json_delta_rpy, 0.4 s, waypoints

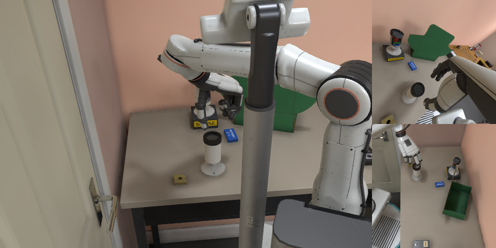R 312 352 219, 0 -1 -100, 85 -52 0, 73, tips 21 19 177, 34 113 178, 9 114 178, -14 57 94, -31 56 84. Base. Camera -612 58 854, 76 33 -56, 36 -93 -5

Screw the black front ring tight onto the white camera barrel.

{"done": true}
